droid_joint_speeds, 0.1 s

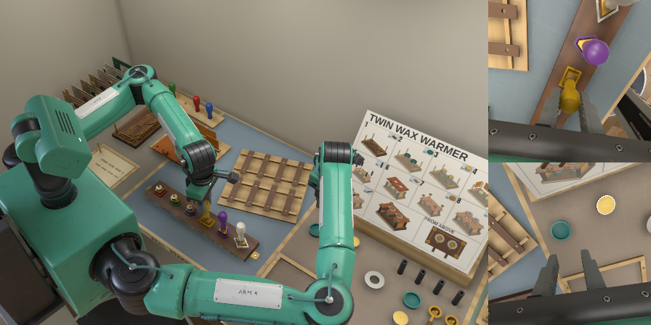R joints 92 57 -80 96 -88 102 -141, 603 -361 145, 0 0 -100, 0 -100 0, 32. L joints 95 7 -88 112 -85 90 -141, 391 -87 100, 0 0 -100, -92 -39 0, 25. Torso joints 549. Base. Camera -100 -763 1166, 47 49 -73, 71 -70 -1

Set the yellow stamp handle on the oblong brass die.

[0.00, 0.00, 0.00, 0.00, 0.00, 0.00, 0.00, 0.71, -0.06, 0.04, 0.05, 0.03, -0.05, -0.01, -1.22, 0.86, 0.000, 0.000, 0.000, 0.00]
